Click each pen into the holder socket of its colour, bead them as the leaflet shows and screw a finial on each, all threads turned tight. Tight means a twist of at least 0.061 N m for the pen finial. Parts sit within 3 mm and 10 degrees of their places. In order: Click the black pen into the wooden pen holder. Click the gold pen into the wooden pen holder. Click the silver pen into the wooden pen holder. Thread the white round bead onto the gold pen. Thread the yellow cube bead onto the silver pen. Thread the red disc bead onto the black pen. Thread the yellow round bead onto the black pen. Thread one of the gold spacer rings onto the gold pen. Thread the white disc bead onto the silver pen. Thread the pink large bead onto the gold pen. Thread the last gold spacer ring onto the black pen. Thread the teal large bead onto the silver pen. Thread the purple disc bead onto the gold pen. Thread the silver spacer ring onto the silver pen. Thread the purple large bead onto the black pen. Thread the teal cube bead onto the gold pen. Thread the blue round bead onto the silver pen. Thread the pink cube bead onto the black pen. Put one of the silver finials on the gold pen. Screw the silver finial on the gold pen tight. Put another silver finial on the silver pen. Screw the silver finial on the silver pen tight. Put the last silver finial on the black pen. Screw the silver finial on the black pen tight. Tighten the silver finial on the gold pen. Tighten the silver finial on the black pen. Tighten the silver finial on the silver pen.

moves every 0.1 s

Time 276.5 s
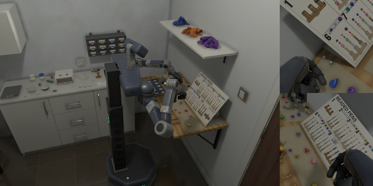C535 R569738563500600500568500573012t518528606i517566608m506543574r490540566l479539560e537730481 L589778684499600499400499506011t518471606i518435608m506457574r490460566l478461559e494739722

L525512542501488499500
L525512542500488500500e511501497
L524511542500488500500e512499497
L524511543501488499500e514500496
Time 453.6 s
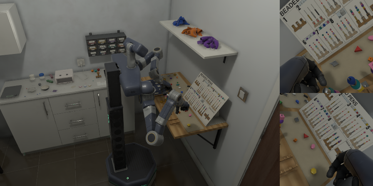C535 R573752549500600500569500573013t517527606i518566608m506543574r490540566l479539559e524756487 L556765627500600500406500467009t518470606i518436608m506456574r490459566l479460559e538701695

hold
hold
Lt500495500i501505500
L499501501
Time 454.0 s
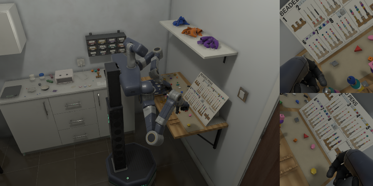C535 R573752549500600500569500573013t517527606i518566608m506543574r490540566l479539559e524756487 L556765627500600500406500467006t518468606i518438608m506456574r490459566l479460559e538701695

L498501501i501505500
Lt500502500i501505500
Li500505500
Lt500496497i501506496m500500499r500500499l500500499
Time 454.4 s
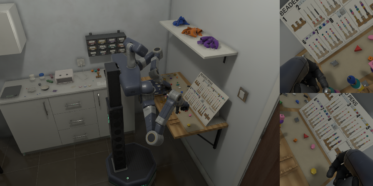C535 R573752549500600500569500573013t517527606i518566608m506543574r490540566l479539559e524756487 L556765628500600500406500467004t518468606i519443609m506456574r490459566l479460559e538701695

Lt501488494i502511492m500500497r500500497l500500497
Lt502483491i503514489
Lm500500497r500500497
Lt502483491i503516490m500500497r500500497l501500498
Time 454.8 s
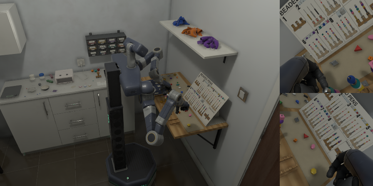C535 R573752549500600500569500573013t517527606i518566608m506543574r490540566l479539559e524756487 L555765628500600500406500467001t518466606i519443607m506456571r490460563l479460557e538701695

Li503517490m500500497l501499498
Lm500500497r500500497l500499498
L499500501500502500500m500500497r500500497l500500498
L499500501500516500500
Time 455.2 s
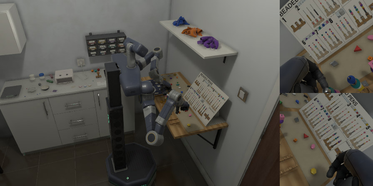C535 R573752549500600500569500573013t517527606i518566608m506543574r490540566l479539559e524756487 L556765627500600500404500471001t518466606i519444608m506456567r491460559l479460554e538701695

L499500500500531501500m500500497r500499497l500500498
L499501501499538500500e460509542
L500500501499538500500m500500497l500499498
L499500500500524499500
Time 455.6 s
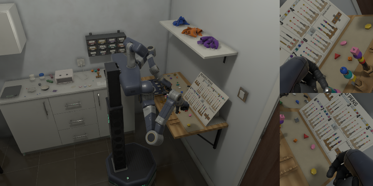C535 R573752549500600500569500573013t517527606i518566608m506543574r490540566l479539559e523756487 L556765628500600500403500523001t521465606i518443608m507456564r491459557l479459552e523704711

Lt499484490i504517488m500499498r499499499l500499499
hold
hold
L499501500500517501500e483501510
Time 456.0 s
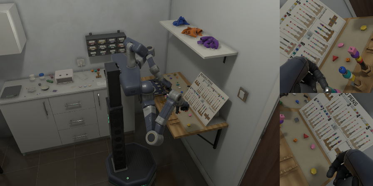C535 R573752549500600500569500573013t517527606i518566608m506543574r490540566l479539559e524756487 L556765627500600501404500529001t521465606i518443608m506455563r490458556l478458551e521705713

L499501500500533501500e469501518
L499500500500531500500
L499500500499516500500
hold
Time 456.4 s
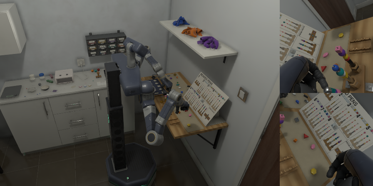C535 R573752549500600500569500573013t517527606i518566608m506543574r490540566l479539559e524756487 L556765628500600500419500559001t521465606i518443608m506455563r490458556l478458551e512707718

L498500500500501500500t497484490r500499500
hold
L498500500500507500500e497495499
L498500499500521500500
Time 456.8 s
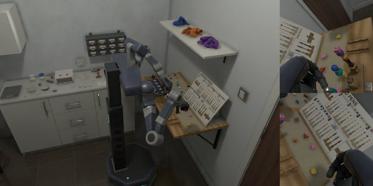C535 R573752549500600500569500573013t517527606i518566608m506543574r490540566l479539559e524756487 L556765627500600501425500566001t521465606i518443608m506455563r490457556l478458551e511706718

L499500499500532500500
L499500500500526500500e499517503
L499500500500512500500
hold
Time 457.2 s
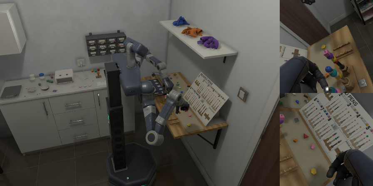C535 R573752549500600500569500573013t517527606i518566608m506543574r490540566l479539559e524756487 L557765627500600500447500585001t521465606i518443608m506455563r490457556l478458551e509711720

L498500500500501500500
hold
Lt499486492
Lt498493496i502509495
Lt500501500i500501500
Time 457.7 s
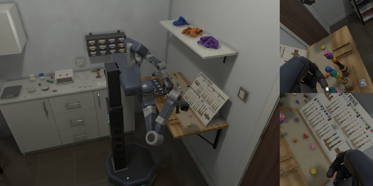C535 R573752549500600500569500573013t517527606i518566608m506543574r490540566l479539559e523756487 L557765627500600500448500585001t521465606i519443608m506455563r490457556l478458551e509711720

Lt500502500i500498500
Lt500503500i499497500
Lt500504500i500496500
Lt499505501i499494499m500501503r500501502l500501501
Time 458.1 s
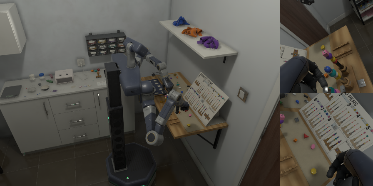C535 R573752549500600500569500573013t517527606i518566608m506543574r490540566l479539559e523756487 L556765627500600500448500585007t521469606i518440609m506455563r490457556l478458551e509711720

Lt498501500m500501506r500503504l500501503
Li500498499r500502506l500501503
Lt498499500m500500506r500501504l501501505
Lm500500506r500500502
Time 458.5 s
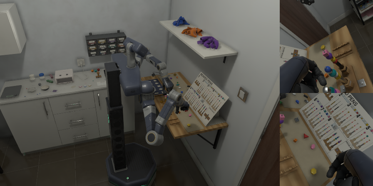C535 R573752549500600500569500573013t517527606i518566608m506543574r490540566l479539559e524756487 L556765627500600500448500585009t518470606i518436607m506456570r490460562l478460556e509711720

L499499501500490500500r500500502l500500503
L498500501500475500500m500500503r500500502l500500502
L497500501500466500500r500500502e508497495
L497500500500461500500r500500502e521511491
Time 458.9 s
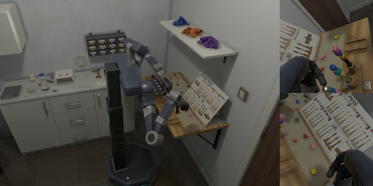C535 R573752549500600500569500573013t517527606i518566608m506543574r490540566l479539559e524756487 L556765627499600500420499559009t518470606i518436607m507456574r490460564l478460558e510708719

L499500500500458500500r500500502l500500501
L500499500500457499500
L499499500500457499500
L498499500501458500500l501501501e546485457
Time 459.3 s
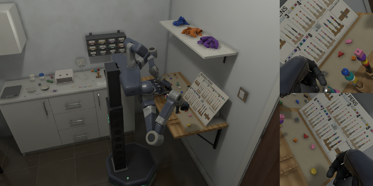C535 R573752549500600500569500573013t517527606i518566608m506543574r490540566l479539559e524756487 L556765628500600499400500499009t518470606i518436607m507456574r490460566l478460559e527707709

L498499500501465500500e536481459
L498499500501481499500
L498499501501494500500
L498500502
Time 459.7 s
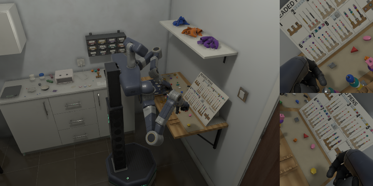C535 R573752549500600500569500573013t517527606i518566608m506543574r490540566l479539559e523756487 L556765627500600500403500474009t518470606i518436607m507456574r490460566l479461560e536702698

hold
hold
Lt500497500i500502500
Lt499495500i500505500
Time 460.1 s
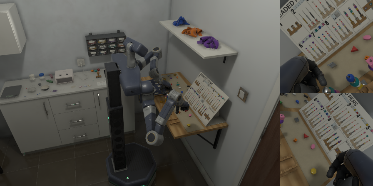C535 R573752549500600500569500573013t517527606i518566608m506543574r490540566l479539559e523756487 L556765628500600500403500475007t518469607i518437607m507456574r490460566l479461560e536702698

L498500500
Lt500497500i501505500
Lt500503500i500505500
Lt500501499i500501499
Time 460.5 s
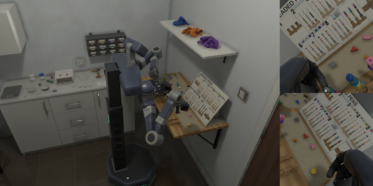C535 R573752549500600500569500573013t517527606i518566608m506543574r490540566l479539559e523756487 L555765627500600500403500475003t517467607i518442608m507456574r490460566l479461560e536702697

Lt501494496i501507496m500500498r500500498l500499498
Lt502486493i503512492m500500497r500500497l500500497
Lt502484491i503514491m500500497l501500497
Lm500500497r500500497l501500497
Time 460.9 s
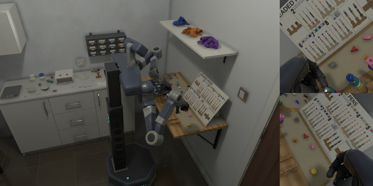C535 R573752549500600500569500573013t517527606i518566608m506543574r490540566l479539559e523756487 L555765628500600500403500475001t518465606i519443607m507456571r490460563l479461557e536702697

Lt502484491i503516490m500500497r500500497
Lm500500497l500500498
Lm500500497r500500497l500500498
hold
Lm500500497r500499497l500499498
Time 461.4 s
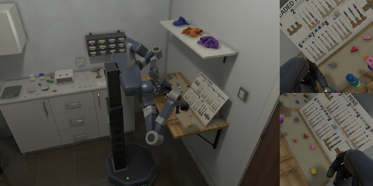C535 R573752549500600500569500573013t517527606i518566608m506543574r490540566l479539559e523756487 L555765627500600500403500475001t517465606i518443607m507456567r490460559l479461554e536702697

hold
Lm500500497l500499498
Lm500499498r500499498
hold
hold
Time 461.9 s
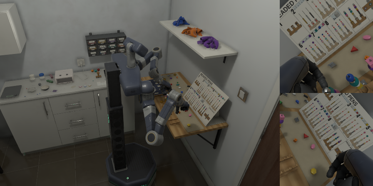C535 R573752549500600500569500573013t517527606i518566608m506543574r490540566l479539559e523756487 L555765627500600500403500475001t517465606i518443607m507455563r490459556l478459551e536702697

L499500501500511500500r499498499l500499499
L499500501500526500500
L499500501499533500500e464508535
L499500500499534500500
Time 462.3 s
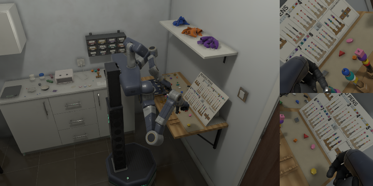C535 R573752549500600500569500573013t517527606i518566608m506543574r490540566l479539559e523756487 L556765628500600500401500512001t520465606i518443607m507455563r490457556l478458551e527704707

L499499500500523499500
hold
L499499499499502500500
hold
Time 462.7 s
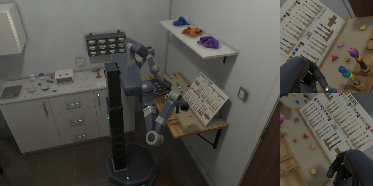C535 R573752549500600500569500573013t517527606i518566608m506543574r490540566l479539559e524756487 L556765628500600500403500526001t521464606i518443608m507455563r490457556l478458551e520706713

L499500499500500500500t497485491i504517489
hold
hold
L499500499500518501500e482502512
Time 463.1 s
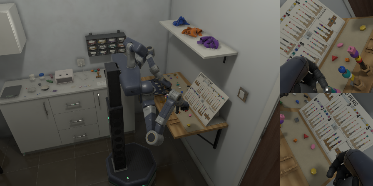C535 R573752549500600500569500573013t517527606i518566608m506543574r490540566l479539559e524756487 L556765628500600500405500530001t521464606i518443608m507455563r490457556l478458551e521706713

L499500499500533501500e470502518
L499500500500525499500e478499513
L499500500499510499500
L499500500
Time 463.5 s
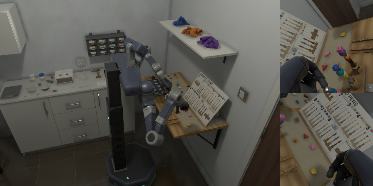C535 R573752549500600500569500573013t517527606i518566608m506543574r490540566l479539559e524756487 L556765627500600500417500556001t521464606i518443608m507455563r490457556l478458551e512706718

hold
L498500500500502500500
L499500500501514500500e494497503
L499500499500528500500
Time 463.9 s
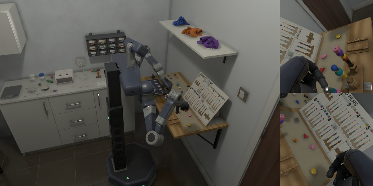C535 R573752549500600500569500573013t517527606i518566608m506543574r490540566l479539559e524756487 L556765628500600501426499567001t521464606i518442608m507455563r490457556l478458551e511706718

L499500499500527500500e494510505
L498500499499514500500t496485491i504517488
L498500499500504500500
hold
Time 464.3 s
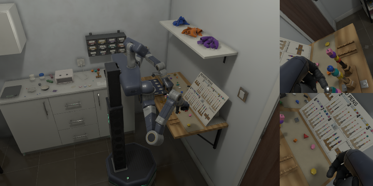C535 R573752549500600500569500573013t517527606i518566608m506543574r490540566l479539559e524756487 L557765627500600500440500580000t517464606i518443608m507455563r490457556l478458551e509708720

hold
Lt500493496i502510494
Lt501500500i500501500
Lt500502500i500499500
Lt500503501i499497500
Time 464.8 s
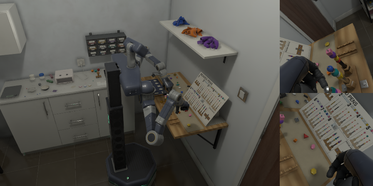C535 R573752549500600500569500573013t517527606i518566608m506543574r490540566l479539559e524756487 L557765627500600500440500580002t517466606i518442608m507455563r490457556l478458551e509708720

Lt500504501i499496500
Lt500505500i499494499m500501503r500501502l500501501
Lm500501506r501504503l501502505
Lt501501500r500501505l500501504
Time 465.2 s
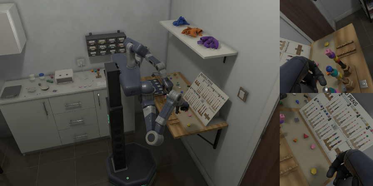C535 R573752549500600500569500573013t517527606i518566608m506543574r490540566l479539559e524756487 L556765627500600500440500580010t517471606i518436607m507456567r490459558l478460553e509708719

Lm500500506r500501504l501502504
Lt500499500m500500505r500499505l501501504
Li500501501m500500504r500501505l501501504
Lm500500503r500500504l500499503
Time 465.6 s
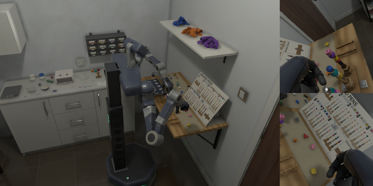C535 R573752549500600500569500573013t517527606i518566608m506543574r490540566l479539559e524756487 L556765627500600500440500580009t517470606i518435608m507456573r490460564l479461558e509708719

Li500501500l500500502
L498500501500492500500r500500501l500500501
L497500501500478500500e504492496
L497500501500467500500e513507495
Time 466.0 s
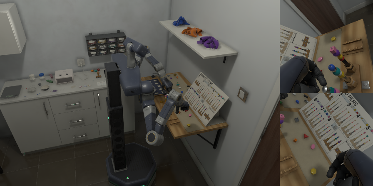C535 R573752549500600500569500573013t517527606i518566608m506543574r490540566l479539559e524756487 L556765628499600501424499565009t517470606i518436608m507456574r490460566l478461560e509706719

L498500500500461500500e528520488
L498499500500458500500
L499499500500456499500
L499499499501457499500
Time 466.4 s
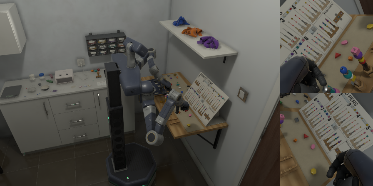C535 R573752549500600500569500573013t517527606i518566608m506543574r490540566l479539559e524756487 L556765628500600499400500507009t517470606i518436608m507456574r490460566l478461560e524709711

L498499499501472499500
L498499500
L498499502501498500500
hold
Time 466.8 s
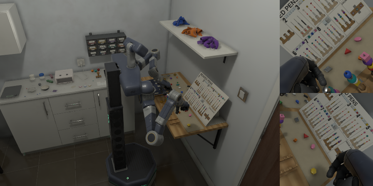C535 R573752549500600500569500573013t517527606i518566608m506543574r490540566l479539559e524756487 L555765628501600500401501490009t517470606i518436608m507456574r490460566l478461560e533708703

L499500500
hold
L499500500
L499500501
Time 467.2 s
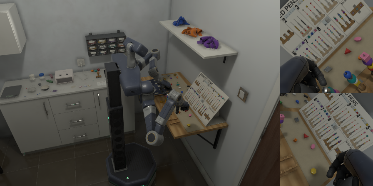C535 R573752549500600500569500573013t517527606i518566608m506543574r490540566l479539559e524756487 L556765627500600500401500490009t517470606i518436608m507456574r490460566l478461560e533708703

hold
L499500501
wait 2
Lt500495500i500505500
hold
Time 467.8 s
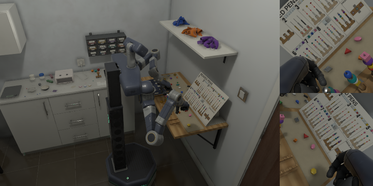C535 R573752549500600500569500573013t517527606i518566608m506543574r490540566l479539559e524756487 L556765628500600500401500490008t517469606i518437608m507456574r490460566l478461560e533708703

hold
Lt500499500i500505500
Lt500503500i500505500
Lt500502499i500501499
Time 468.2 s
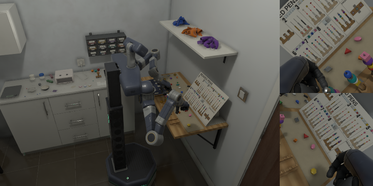C535 R573752549500600500569500573013t517527606i518566608m506543574r490540566l479539559e524756487 L556765628500600500401500490003t517467607i518442609m507456574r490460566l478461560e533708703

Lt501498498i501502498m500500498r500500499l500500499
Lt501495498i501504497m500500497r500500497l501500497
Li501504498
Lt500495498i501505498m500500497r500500497l501499497
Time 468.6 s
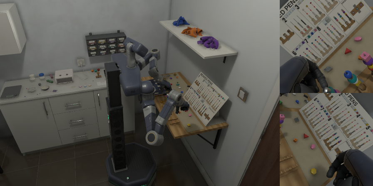C535 R573752549500600500569500573013t517527606i518566608m506543574r490540566l479539559e524756487 L556765628500600500401500490002t518466606i519443607m507456572r490460563l479461557e533708703

Li501505498m500500497r500500497l501499497
Lm500500497
Lm500500497r500500497l500500498
Lm500500497r500499497l500500498
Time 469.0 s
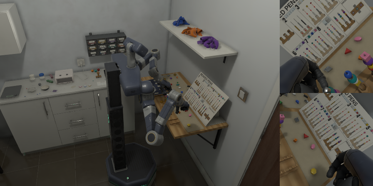C535 R573752549500600500569500573013t517527606i518566608m506543574r490540566l479539559e524756487 L556765628500600500401500490001t518466606i519443608m507456568r490460560l479460554e533708703

Lm500500497l500500498
hold
Li501506497m500500497r499499498l500499498
hold
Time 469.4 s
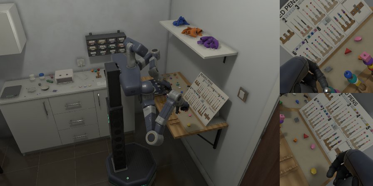C535 R573752549500600500569500573013t517527606i518566608m506543574r490540566l479539559e524756487 L556765628500600500401500490001t518465606i519443608m507456564r490459557l479460552e533708703

hold
Lm500499499r500499499l500499499
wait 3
Li501503498m500500501r500500501l500500501
Lt500501500i500496500m500500502r500501502l500501502
Lt500502500i500495500m500501503r500501503
Lt501502500i499496500l501501502
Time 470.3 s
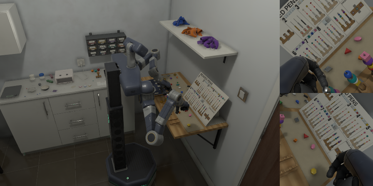C535 R573752549500600500569500573013t517527606i518566608m506543574r490540566l479539559e524756487 L556765628500600500401500490004t518466606i519440608m507456565r490458558l478459552e533708703

Lt502502500m500500503r500500502
Li499500500r500500502l501500502
Lt502500500m500500502
Lt501497499i500503499
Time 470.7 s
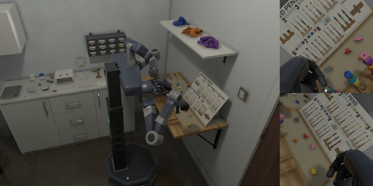C535 R573752549500600500569500573013t517527606i518566608m506543574r490540566l479539559e524756487 L556765628500600500400500490006t520468606i518438608m507456568r490459560l479460554e533708703

Lt500494498i501507498m500500501r500500501
Lt499492498i501510498
Lt498493498m500500501l500500501
Li501507498
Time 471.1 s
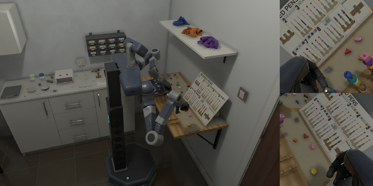C535 R573752549500600500569500573013t517527606i518566608m506543574r490540566l479539559e524756487 L556765627500600500401501490001t519465606i518443608m507456569r490459561l478460555e533708703

hold
Lt498493497r500500501
Li502507497m500500501
Lt498493497
hold
Lt498493496i502508496
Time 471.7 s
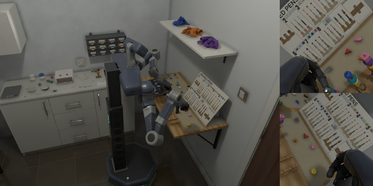C535 R573752549500600500569500573013t517527606i518566608m506543574r490540566l479539559e524756487 L556765627501600500401501490001t518465606i520442608m507456570r490459562l478459556e533708703

hold
Lt497500499i502500499
Lt496501499i501497499
Lt496502500i501496500
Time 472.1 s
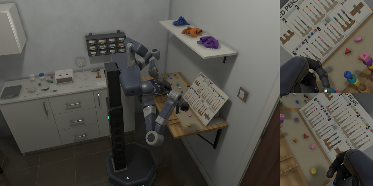C535 R573752549500600500569500573013t517527606i518566608m506543574r490540566l479539559e524756487 L556765627500600500401500490001t516465605i522442608m507456570r490459562l478459556e533708703

Lt499502500i500497500
Lt503502500i498498500
Lt505501500i495499500
Lt506501500
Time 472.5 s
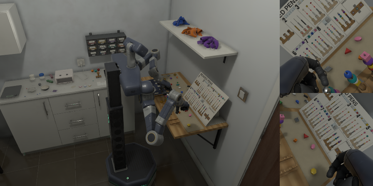C535 R573752549500600500569500573013t517527606i518566608m506543574r490540566l479539559e524756487 L556765628500600500401500490005t517468605i520439608m507456570r490459562l478459556e533708703

Lt504499500i498502500
Lt501496499i500506499
Lt500492498i502509497
Lt498492498i501509497
